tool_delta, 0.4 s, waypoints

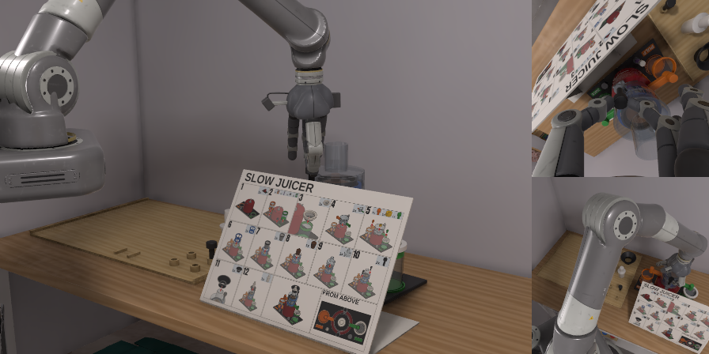R 94 312 1481, 3 100 4, -8 -4 100, 20, tips 0 -22 175, 30 102 173, 0 21 178, -30 105 172. Base. Camera 595, 0 22 97, 100 2 0

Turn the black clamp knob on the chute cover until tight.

R501500500500500492487t500499500i500501500m500501500r500500500 B500500500
